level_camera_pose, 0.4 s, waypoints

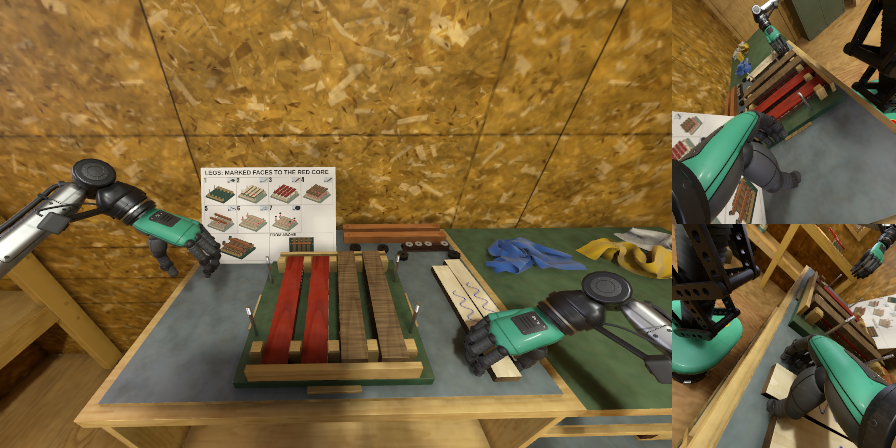R 312 463 227, -4 100 0, -100 -4 -2, 65, tips 14 6 124, 21 86 126, 4 85 125, -12 86 122, -28 88 109. L -306 328 352, 0 100 0, -100 0 -3, 57, tips 15 -11 124, 21 -83 126, 4 -83 126, -13 -83 122, -27 -85 109. Base. Head 0 26. Camera 870, 0 52 85, 100 0 0
R578616307496600500400496498065t500500500i500500500m500500500r500500500l500500500 L424582338500600500400500497057t500500500i500500500m500500500r500500500l500500500 B500500500 E500500

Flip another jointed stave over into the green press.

R571616306495600500400495498049t498506501l500499501 L423582338500600500400500497058m499499500
